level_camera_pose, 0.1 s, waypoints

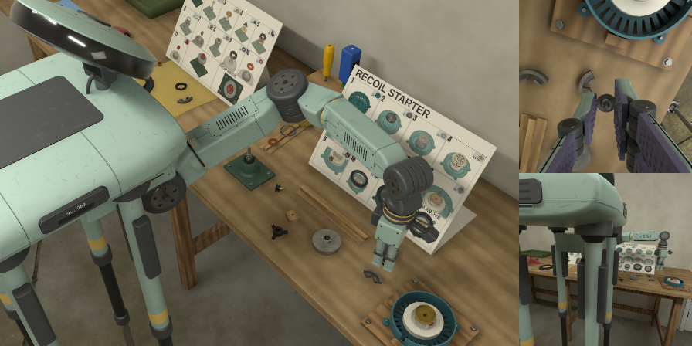R 273 1036 765, -1 100 0, -52 -1 -86, 16. Base. Camera 1163, 0 71 70, 100 0 0
R568759441499600500448499414016 B500500500

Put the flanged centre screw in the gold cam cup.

R581761426500600500448500414013
